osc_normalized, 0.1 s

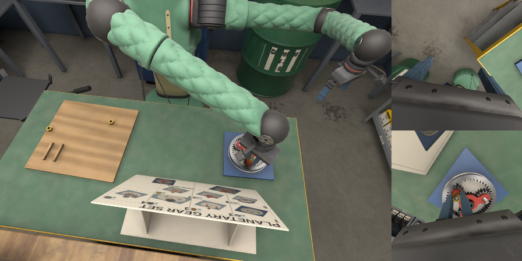R 749 395 66, -1 0 -100, -65 -76 0, 18. L 494 704 129, 0 0 -100, 50 -87 0, 110. Camera 1044 203 746, -50 -1 -86, -4 100 2

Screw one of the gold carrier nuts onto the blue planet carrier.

[0.000, 0.000, 0.000, -0.002, -0.002, -0.279, 1.00, -0.001, 0.002, -0.001, 0.000, 0.000, 0.000, -1.00]
